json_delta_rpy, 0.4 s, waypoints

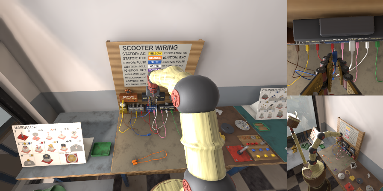R 663 -68 234, 17 -5 -98, -22 -98 1, 11. Base. Camera 60 168 863, 73 -21 -65, -27 -96 0

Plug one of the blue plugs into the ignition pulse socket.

{"arm": {"position": {"x": -0.6, "y": 1.7, "z": 0.7}, "grip": 0.00}, "base": {"forward": -0.1, "left": 0.1, "turn_left": 0.0}}
